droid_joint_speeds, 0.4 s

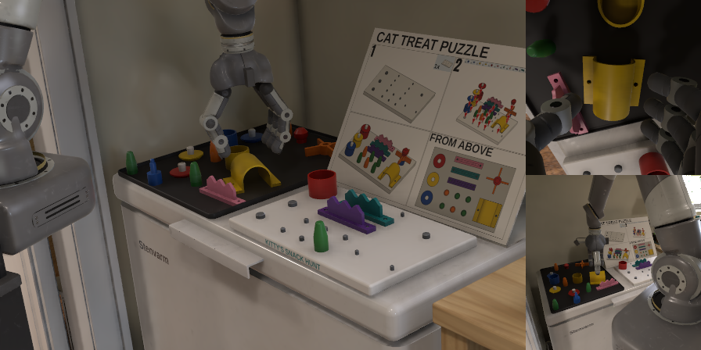R joints 4 22 -14 116 -6 50 4, 512 -132 87, 0 0 -100, 77 -64 0, 70, tips 0 -48 176, 30 45 178, 0 45 178, -30 46 178. Torso joints 743. Base. Camera -755 -1031 591, 77 53 -35, 54 -84 -9

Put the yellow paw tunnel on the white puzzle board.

[0.04, 0.19, 0.05, 0.05, 0.15, -0.28, 0.02, 0.54, 0.000, 0.000, 0.000, 0.000, 0.000, 0.000, 0.000, 0.000, 0.000, 0.000, 0.000, 0.000, 0.000, 0.000, 0.000, 0.000]
